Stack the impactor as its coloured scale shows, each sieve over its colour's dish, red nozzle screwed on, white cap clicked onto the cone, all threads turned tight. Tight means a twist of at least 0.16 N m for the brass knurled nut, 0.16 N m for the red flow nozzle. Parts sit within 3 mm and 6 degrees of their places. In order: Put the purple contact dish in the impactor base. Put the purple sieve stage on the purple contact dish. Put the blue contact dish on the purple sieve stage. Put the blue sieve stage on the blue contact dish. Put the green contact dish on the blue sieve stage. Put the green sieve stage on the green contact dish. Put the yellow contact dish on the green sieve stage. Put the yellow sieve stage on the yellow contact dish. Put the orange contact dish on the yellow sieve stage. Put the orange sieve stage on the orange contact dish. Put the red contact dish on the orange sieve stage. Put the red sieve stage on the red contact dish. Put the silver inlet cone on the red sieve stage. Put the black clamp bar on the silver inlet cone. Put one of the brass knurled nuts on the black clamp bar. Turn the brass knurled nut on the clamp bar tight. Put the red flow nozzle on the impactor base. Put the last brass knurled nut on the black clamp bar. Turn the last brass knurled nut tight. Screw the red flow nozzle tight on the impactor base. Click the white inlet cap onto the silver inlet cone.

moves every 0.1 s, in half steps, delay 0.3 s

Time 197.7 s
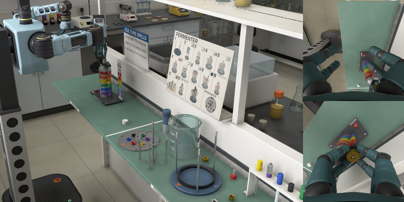C524 R422669796500600500517500599014t519484632i519515631m481516631r481485631e427617720 L368654831500600500587500549060t519538620i519462620m481462620r481538620e294616843

R499498499500504500500t500506500i500495500m500494500r500505500
R499498499500508500500
R500498497500512500500t500506500i500495500r500505500
R499498496500520500500t500506500i500494500m500494500r500505500
R499498496501558499500t500506500i500495500m500494500r500505500
R499500496501600499500t500505499i500495500r500505500
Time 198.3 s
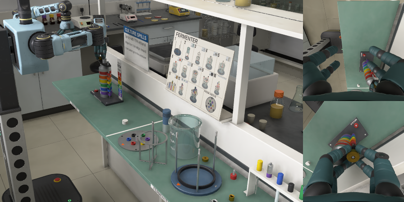C524 R422669796500600499516501599006t519489632i519511631m481511631r481488631e426617720 L368654831500600500587500549060t519538620i519462620m481462620r481538620e294616843

R500500497501632499500i500497499m500497499r500502499
R500500497500644500500t500514493i500481490m500481490r500518491
R500498497500650500500t500525485i500466476m500466476r500532478
R500498497500650500500t500531478i500459464m500459464r500540466
R499498499501652499500i500462467m500463467r500536469
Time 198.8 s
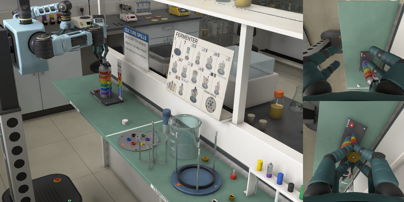C524 R422669796500600500567500574000t519493632i519507632m481507632r481493631e427617719 L368654831500600500587500549060t519538620i519462620m481462620r481538620e294616843

R497498497501652499500
R497498497501652499500
R499498499501650499500t498528480e499506501
R499498499500650500500
R499498499500652500500
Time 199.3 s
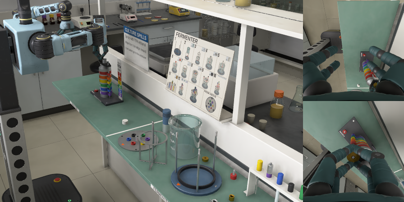C524 R422669796500600500597500476000t520497630i519504630m481503630r481497629e426617720 L368654831500600500587500549060t519538620i519462620m481462620r481538620e294616843

R499498499500652500500
R499498499501652499500m500462466
R500498497501650499500i500461466
R500498497500650500500r500535469
R500496497500652500500
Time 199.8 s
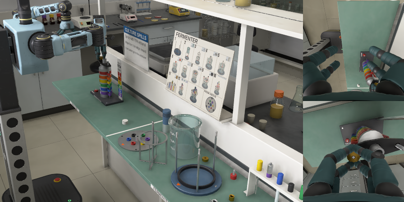C524 R422669796500600499525500403000t520497630i519504631m481504631r481498629e426617720 L368654831500600500587500549060t519538620i519462620m481462620r481538620e294616843

R500496497500652500500
R500496497500652500500i500461465r500534470
R500498497500650500500
R499498496500652500500
R497498497500652500500
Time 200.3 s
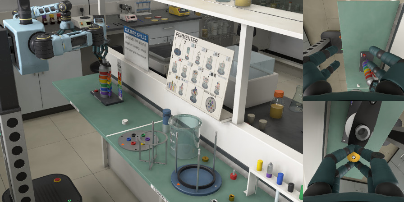C524 R422669796500600500426500432000t520498630i519505631m481505631r481498629e427617720 L368654831500600500587500549060t519538620i519462620m481462620r481538620e294616843

R497496497500652500500
R497496497500650500500
R497496497500650500500t499525481m500460464r500533471
R497498497500642500500
R497498497500604500500
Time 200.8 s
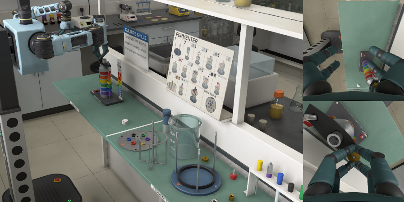C524 R423669796500600500406500533000t520498629i519506631m481506632r481499628e427617719 L368654831500600500587500549060t519538620i519462620m481462620r481538620e294616843

R499496499500558500500
R499496499t498526482i500459464r500532472
hold
hold
hold
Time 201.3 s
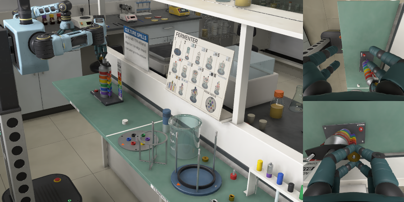C524 R423669796499600500456500590000t520498629i519506632m481506632r481500627e427616719 L368654831500600500587500549060t519538620i519462620m481462620r481538620e294616843

R497498500500494500500t499523484i500462469m500461468r500529477
R497498500500490500500t499510494i500477485m500477484r500513491
R497498500501486499500t499493501i500500497m500499496r500493502
R499498499501478499500t499487502i500509500m500507499r500485504
R497498497501442499500t499489502i500508500
R499498496500400500500t499492501i500508501r500489503
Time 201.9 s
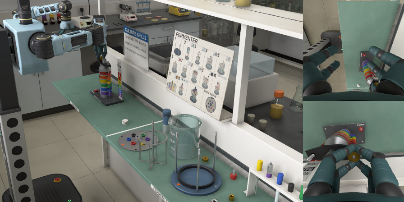C524 R423669796499600499455500589000t520497629i519507632m481508632r481499627e426616720 L368654831500600500587500549060t519538620i519462620m481462620r481538620e294616843

R500500494500368500500t499497500i500504500m500503500
R501500496500354500500t499499500r500498500
R500500497500352500500
R497498497500350500500
R497498497500350500500
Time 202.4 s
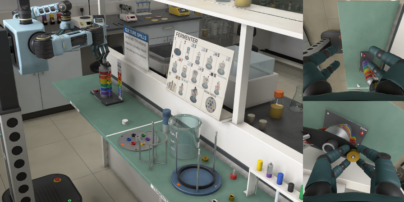C524 R422669796500600500413500550015t519484631i519515631m481515631r481485631e427616720 L368654831500600500587500549060t519538620i519462620m481462620r481538620e294616843

R499498496500348500500i500499500
R499498496500348500500
R500498497500350500500
R500500497500350500500
R500500497500350500500
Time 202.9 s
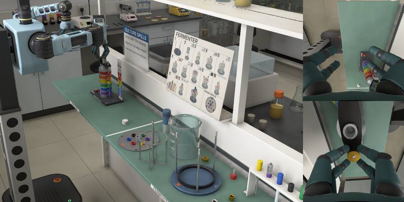C524 R422669796500600500415500448015t518484631i519515631m481515631r481485631e427617720 L368654831500600500587500549060t519538620i519462620m481462620r481538620e294616843

R499500496500348500500
R499498496500348500500
R499498496500348500500
R499498496501350501500
R499498496501350501500
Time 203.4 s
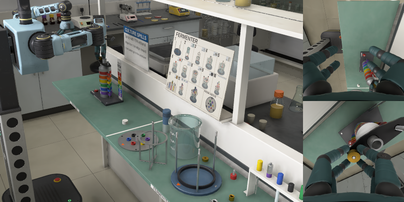C524 R422669796500600499495499400014t518484631i519515631m481515631r481485631e426617720 L368654831500600500587500549060t519538620i519462620m481462620r481538620e294616843

R500500497501350501500
R500500497500350500500
R500498497500350500500
R497498497500348500500
R497498497500348500500
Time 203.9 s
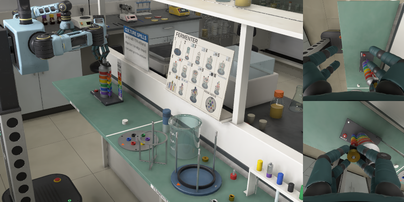C524 R422669796500600500591500458014t518484631i519515631m481515631r481485631e427617719 L368654831500600500587500549060t519538620i519462620m481462620r481538620e294616843

R499498496500348500500
R500500497500350500500
R500500497500350500500
R500500497500358500500
R499498496500396500500
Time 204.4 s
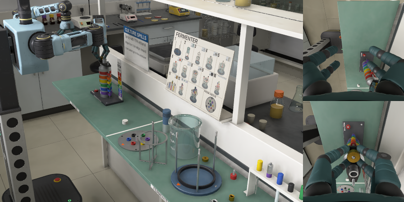C524 R422669796500600500580500560014t518484631i519515631m481515631r481485631e427617720 L368654831500600500587500549060t519538620i519462620m481462620r481538620e294616843

hold
hold
hold
hold
hold
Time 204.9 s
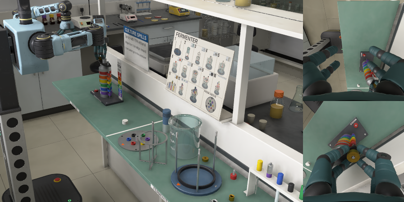C524 R422669796500600500515500599014t518484631i519515631m481515631r481485631e427617719 L368654831500600500587500549060t519538620i519462620m481462620r481538620e294616843

R500500497500504500500t500505500i500495500m500495500r500504500
R500500497500508500500
R500498497500512500500t500505500i500495500m500495500r500504500
R499498496500520500500t500505500i500495500m500495500r500504500
R499498496500556500500t500505500i500495500m500495500r500504500
R499498496500598500500t500506500i500495500m500495500r500504500
R500500497500632500500m500496500r500505500
